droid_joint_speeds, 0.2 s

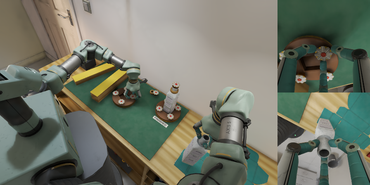R joints 126 35 -119 75 -97 110 -113, 558 -277 325, 0 0 -100, 34 -94 0, 23, tips 0 -18 146, 16 11 146, -17 11 146. L joints 93 41 -108 94 -115 87 -40, 527 243 61, 0 -1 -100, 40 -91 0, 41, tips 0 28 145, 24 -14 146, -25 -16 146. Torso joints 330. Base. Camera 180 -366 898, 36 55 -75, 86 -50 4

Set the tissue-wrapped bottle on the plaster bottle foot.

[0.27, 0.30, 0.10, 0.81, 0.00, 0.02, 0.35, 0.94, 0.000, 0.000, 0.000, 0.000, 0.000, 0.000, 0.000, 0.000, 0.000, 0.17, 0.03, 0.01, 0.05, 0.07, 0.15, -0.07, 0.60, 0.000, 0.037, 0.008, 0.043, -0.025, 0.002, -0.029, -0.014, 0.002, 0.000, 0.000, 0.000, 0.00]
